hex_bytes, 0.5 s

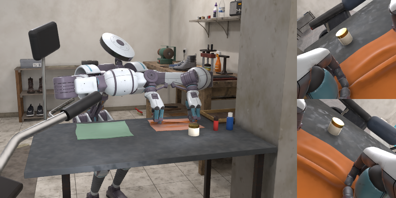R 48 469 1625, -1 100 0, 23 0 -97, 0, tips 24 45 134, 28 64 135, 8 54 91. L 237 469 1667, 0 100 0, -23 0 97, 0, tips 24 -46 134, 28 -64 136, 9 -54 92. Base. Camera 1297, 0 20 98, 100 0 0

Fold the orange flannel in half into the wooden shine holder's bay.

7FE80A844800800800FFF8008008008067F47F88018027B48027FC844800800800FFF8067EB7F380780E7F28018007B5800800800
